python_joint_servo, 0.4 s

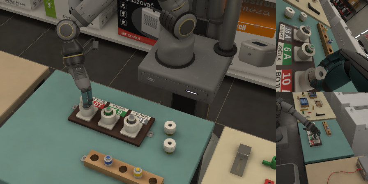R joints 35 19 0 104 44 58 -103, 453 -141 925, 0 0 -100, 72 70 0, 26, tips 13 19 104, 18 58 105, 3 58 105. Torso joints 498. Base. Camera 1153 365 1775, -65 -31 -69, -43 90 0
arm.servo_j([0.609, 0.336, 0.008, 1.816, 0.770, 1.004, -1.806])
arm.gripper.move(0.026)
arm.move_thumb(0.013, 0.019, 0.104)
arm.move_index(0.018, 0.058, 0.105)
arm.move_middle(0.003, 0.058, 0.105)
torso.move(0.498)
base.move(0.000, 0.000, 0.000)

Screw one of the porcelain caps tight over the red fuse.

arm.servo_j([0.434, 0.092, -0.045, 2.141, 0.698, 0.392, -0.995])
arm.gripper.move(0.012)
arm.move_thumb(0.015, 0.040, 0.098)
arm.move_index(0.017, 0.043, 0.101)
arm.move_middle(0.004, 0.052, 0.103)
